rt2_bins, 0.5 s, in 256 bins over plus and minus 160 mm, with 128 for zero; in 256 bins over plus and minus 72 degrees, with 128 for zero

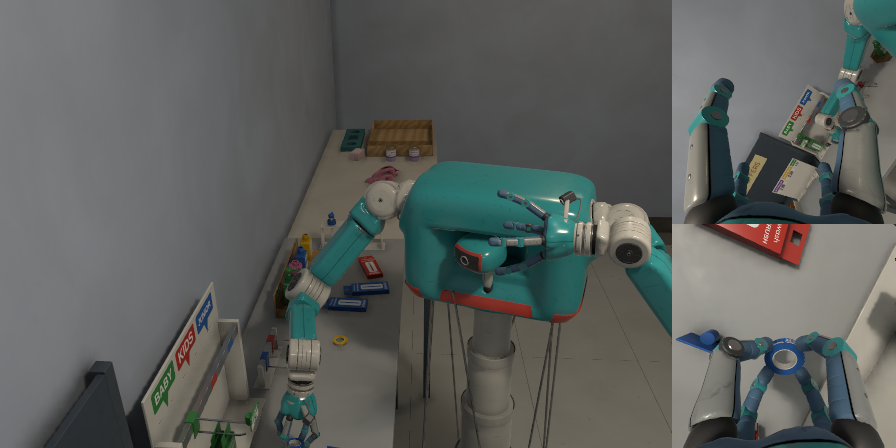R 488 -334 891, 26 -4 -97, -8 -100 2, 38, tips 0 -25 123, 26 0 123, 0 27 123, -26 0 123. L 348 71 1419, 3 -100 -7, -97 -1 -22, 126, tips 0 73 123, 73 0 123, 0 -73 123, -73 0 123. Base. Camera 1424 261 1956, -81 -40 -43, -42 91 -5

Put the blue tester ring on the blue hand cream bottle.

0 108 94 206 95 90 159 210 128 128 128 128 128 128 128 128 128 128 128 128 128 128 128 128 128 128 0 128 128 128 128 128 128 128 128 128 128 128 128 128 128 128
